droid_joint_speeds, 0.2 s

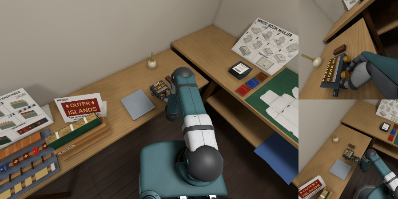R joints -1 83 107 -74 102, 597 41 35, 76 60 -23, 49 -77 -41, 16, tips 15 25 124, 16 68 125, 7 45 70. Torso joints 785. Base. Head -2 58. Camera 9 171 923, 53 -2 -85, -3 -100 0

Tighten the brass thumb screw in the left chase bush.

[0.00, 0.00, 0.00, 0.00, 0.00, 0.89, -0.056, 0.028, 0.000, 0.057, -0.024, -0.001, 0.000, 0.000, 0.000, 0.000, 0.000, 0.000, 0.00, 0.00, 0.00]
